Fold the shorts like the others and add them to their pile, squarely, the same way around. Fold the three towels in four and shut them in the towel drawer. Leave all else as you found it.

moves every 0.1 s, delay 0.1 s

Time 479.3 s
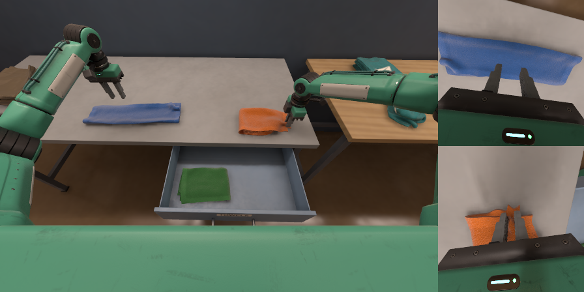C555 R582646386500600501501501400013e627553314 L395611391500600500400500499034e371584305 E500554

R501503499499500499494
hold
hold
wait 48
R499493499500501498500
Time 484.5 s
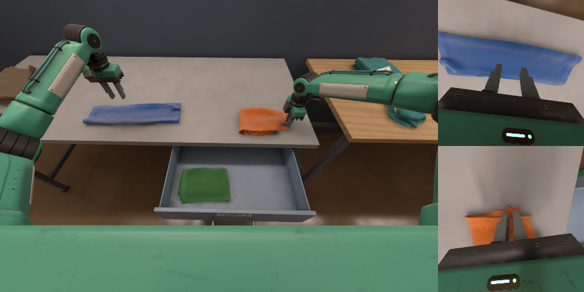C555 R582646386500600500501500400009e627553314 L395611392500600500400500499034e372584306 E500554

R498486499500501496500
R496482499500500494500
R494481499500500494500
R493480499500500494500
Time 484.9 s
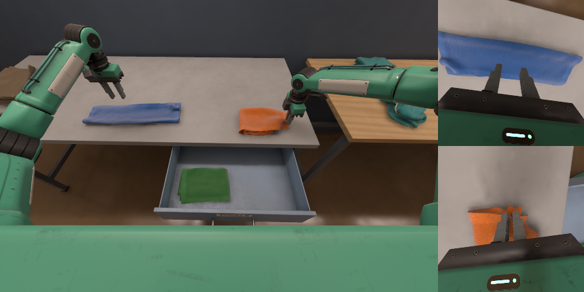C555 R581641386507600500501500400008e626550314 L395611391500600500400500499034e371584305 E500554

R493481499500500495500
R493481500500500495500e488487507
R492481500500500495500
R490482500500500494500
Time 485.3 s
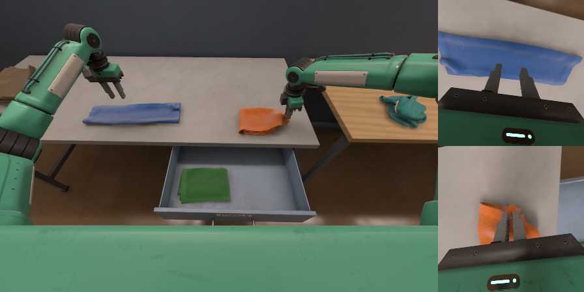C555 R577633386514599500501500400008e622544316 L395611391500600500400500499034e371584305 E500554

R490483499500500494500
R489483500500500495500
R490484500500500495500
R493490499
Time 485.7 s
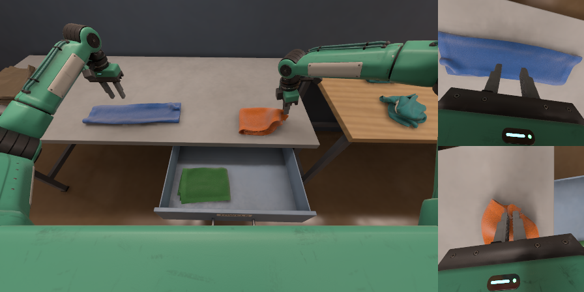C555 R573626387522598500501500400008e617539319 L395611391500600500400500499034e371584305 E500554

R498496499
hold
hold
hold
